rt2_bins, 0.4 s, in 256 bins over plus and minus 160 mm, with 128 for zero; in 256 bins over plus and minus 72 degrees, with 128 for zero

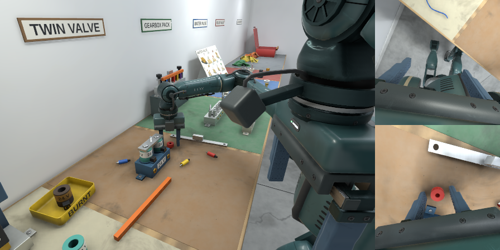R 462 -388 20, -1 -1 -100, -99 -15 1, 50. L 256 133 258, 0 0 -100, 0 -100 0, 110. Base. Camera 377 313 453, 2 -89 -45, -100 -3 0

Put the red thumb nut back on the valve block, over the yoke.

0 128 128 128 128 128 128 216 128 128 128 128 128 128 0 128 128 128
